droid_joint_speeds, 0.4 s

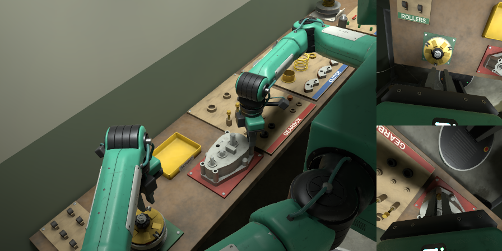R joints 77 27 -86 125 -101 94 48, 404 -45 77, -1 0 -100, -75 66 1, 12. L joints 94 76 -87 127 -85 95 51, 438 359 175, 0 0 -100, -1 -100 0, 19. Torso joints 613. Base. Camera -32 628 880, 54 -51 -67, -75 -66 -10

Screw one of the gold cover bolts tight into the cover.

[-0.12, -0.01, 0.12, 0.01, -0.07, 0.11, 1.79, 1.00, 0.00, 0.00, 0.00, 0.00, 0.00, 0.00, 0.00, 0.83, 0.000, 0.000, 0.000, 0.000]
